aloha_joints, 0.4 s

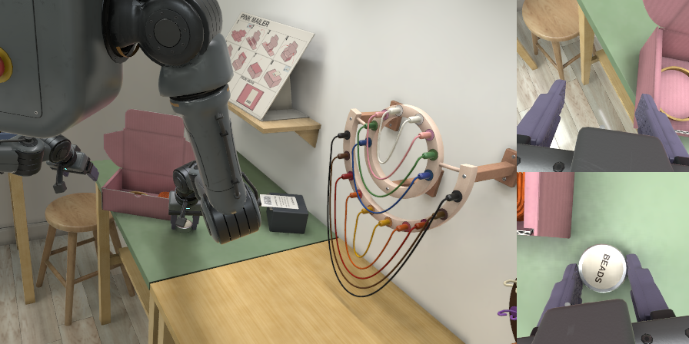R joints 6 19 -27 83 -25 -54 37, 483 -161 21, 37 12 -92, 30 -95 -1, 49. L joints 1 21 -39 96 23 -49 26, 516 167 106, 71 4 -71, 5 -100 0, 76. Torso joints 553. Base. Camera -587 -429 722, 91 6 -42, 13 -98 13
[0.020, 0.363, -0.677, 1.676, 0.410, -0.853, 0.448, 0.81, 0.102, 0.326, -0.478, 1.447, -0.430, -0.934, 0.641, 0.52, 0.553, 0.000, 0.000, 0.000]

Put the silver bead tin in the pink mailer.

[0.020, 0.363, -0.676, 1.676, 0.409, -0.853, 0.448, 0.81, 0.063, 0.297, -0.346, 1.643, -0.611, -1.103, 0.716, 0.49, 0.553, 0.000, 0.000, 0.000]
